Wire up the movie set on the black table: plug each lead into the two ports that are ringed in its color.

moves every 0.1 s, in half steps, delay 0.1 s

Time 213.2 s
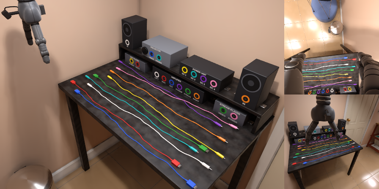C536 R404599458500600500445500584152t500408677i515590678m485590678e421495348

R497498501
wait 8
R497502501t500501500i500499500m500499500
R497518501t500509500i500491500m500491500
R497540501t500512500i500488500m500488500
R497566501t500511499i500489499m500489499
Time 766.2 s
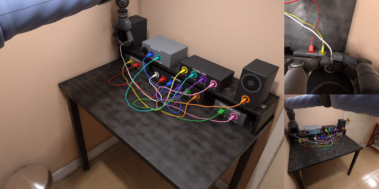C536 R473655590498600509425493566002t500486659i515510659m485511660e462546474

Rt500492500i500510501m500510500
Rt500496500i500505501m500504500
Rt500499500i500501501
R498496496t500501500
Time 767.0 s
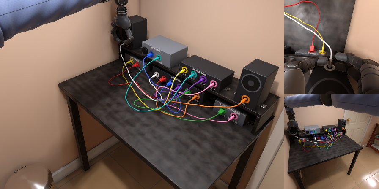C536 R471649588499600509425493566018t500479658i515520661m485520660e466542471

R461448459e530470475
R463462463e515466484
R475478477
hold
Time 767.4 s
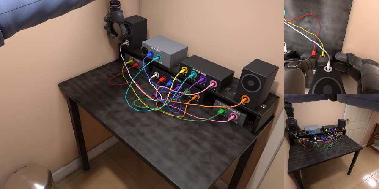C536 R464641581499600510425493566018t500479658i515520661m485520660e472536466

hold
hold
hold
hold
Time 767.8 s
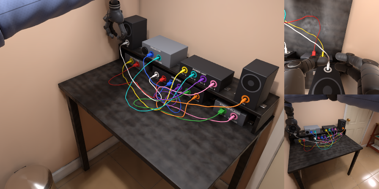C536 R464641582499600509425493566018t500479658i515520661m485520660e472535465

hold
R497494495
hold
hold
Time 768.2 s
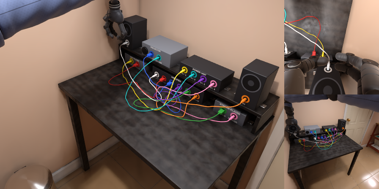C536 R464641581499600509425493566018t500479658i515520661m485520660e473535465

R496496479t500496500i500504499m500503500
R493494457498502499500t500488501i500512500m500512501
R492490433t500483505i500520508m500520509
R490490416498504499500t500483510i500516509m500518510e548482452
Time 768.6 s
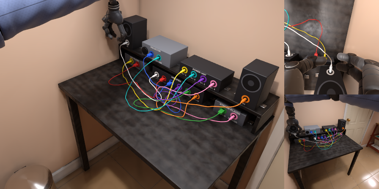C536 R463641575499600509426494567033t500472659i515527661m485527661e477535462

R488492402497504498500t500490508i500511508m500511508e550474443
R485490396497504498500
R486492395496504499500
R487492398496504499500
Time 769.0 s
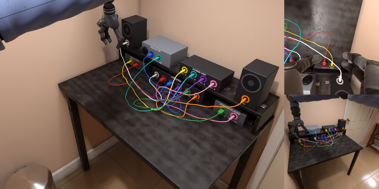C536 R461639554502600508428496569061t500458668i515542670m485542671e490531447

R487494398496504499500e543504442
R487492398496504499500e538502446
R489490407496504499500t500499501e530494452
R489492420494504501500e521494463
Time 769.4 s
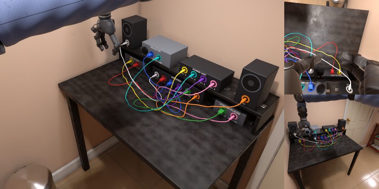C536 R458638530504600506430498572061t500458669i515542671m485542671e503531430

R491494444e513500477
R494496465e507506488
R498498483497500500500e501504498
R498498493
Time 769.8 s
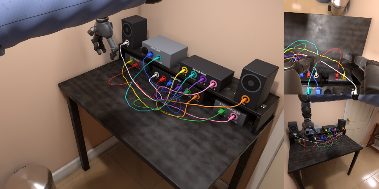C536 R457637521503600504431499572062t500457670i515542671m485542671e505531425

hold
hold
hold
hold
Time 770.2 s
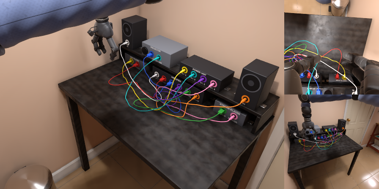C536 R457638521503600504431500572062t500457670i515542671m485542671e505531425

hold
R498496499
hold
hold
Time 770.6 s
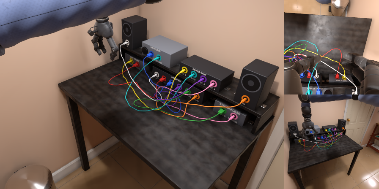C536 R457638521503600504431500572062t500457670i515542671m485542671e505531425

hold
hold
hold
hold
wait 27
done
